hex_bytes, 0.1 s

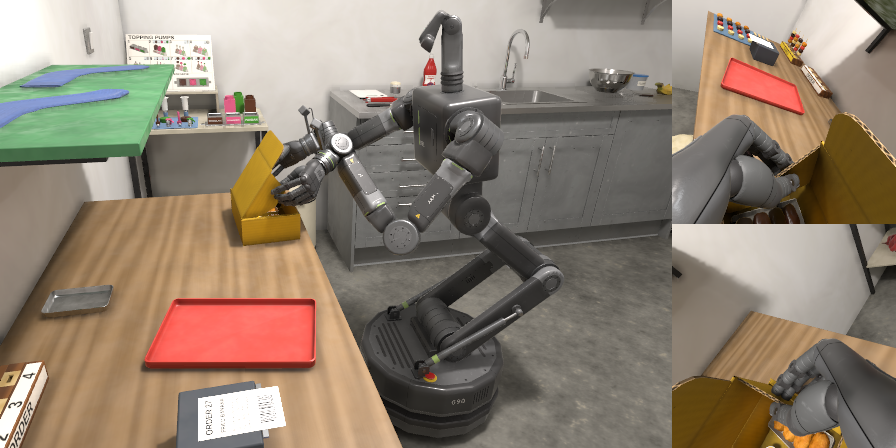R -208 457 1392, -58 36 -73, -70 25 67, 6, tips 14 35 125, 21 54 126, 5 57 128, -13 55 122, -28 48 109. L -144 455 1186, -89 43 -15, -20 -7 98, 0, tips 17 -38 124, 21 -52 126, 4 -52 125, -12 -51 120, -27 -50 109. Base. Camera 595, 1 42 91, 100 -2 0

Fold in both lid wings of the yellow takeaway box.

800800800800800800FFF7EA7C481480481C80880083581A7F881680E800800800800800800800800800FE7800800800800800800800800800800800800800800800800800800
